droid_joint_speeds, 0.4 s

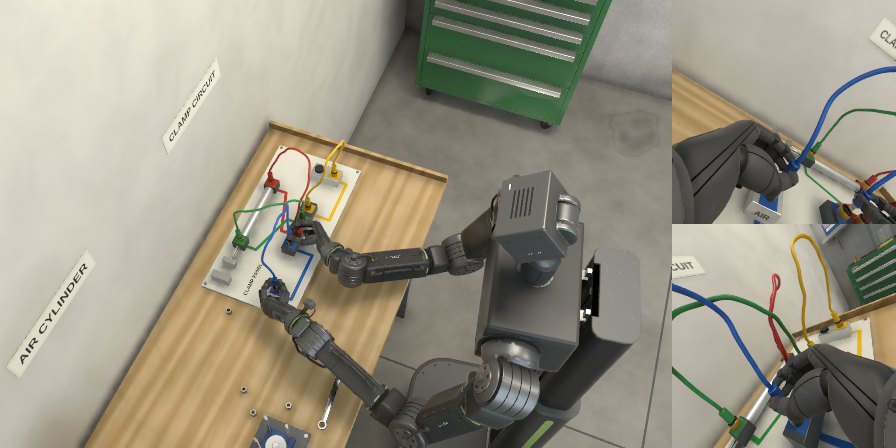R joints 13 4 -25 93 -61 -65 151, 607 -184 90, 97 5 -25, 5 -100 0, 8, tips 12 28 104, 21 49 105, 4 48 105, -8 36 47, -18 36 43. L joints 22 8 -29 85 35 -25 63, 611 -34 90, 26 -92 -28, -96 -27 2, 8, tips 13 -29 104, 20 -50 105, 5 -49 105, -8 -35 47, -18 -35 42. Torso joints 799. Base. Camera 276 658 1600, 13 -51 -85, -97 -23 -1

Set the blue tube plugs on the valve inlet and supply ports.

[0.00, 0.00, 0.00, -0.07, -0.03, 0.03, 0.07, 1.00, 0.000, 0.000, 0.000, 0.000, 0.000, 0.000, 0.000, 0.000, 0.000, 0.000, 0.000, 0.000, 0.000, 0.000, 0.000, 0.00, 0.00, -0.02, -0.06, 0.02, 0.05, -0.03, 1.00, 0.000, 0.000, 0.000, 0.000, 0.000, 0.000, 0.000, 0.000, 0.000, 0.000, 0.000, 0.000, 0.000, 0.000, 0.000, 0.000, 0.000, 0.000, 0.000]
